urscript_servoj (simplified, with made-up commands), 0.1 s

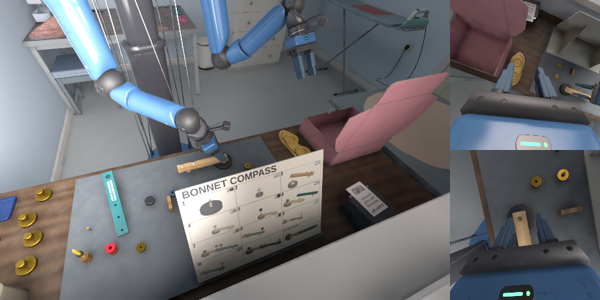R joints -29 2 90 22 -72 130, 429 74 89, 12 49 -87, 97 -24 0, 44. L joints 40 4 135 25 -107 154, 444 408 346, 61 0 -79, 0 -100 0, 45. Torso joints 752. Base. Camera 855 -206 689, -54 38 -75, 53 85 4
right: servoj([-0.5124, 0.0381, 1.5778, 0.3914, -1.2613, 2.2730])
right: rq_move(135)
left: servoj([0.7030, 0.0679, 2.3586, 0.4285, -1.8645, 2.6845])
left: rq_move(134)
set_torso([0.752])
set_base([0.000, 0.000, 0.0000])

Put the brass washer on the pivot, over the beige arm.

right: servoj([-0.5384, 0.1324, 1.4654, 0.3473, -1.1724, 2.4261])
set_base([0.000, 0.000, -0.0001])
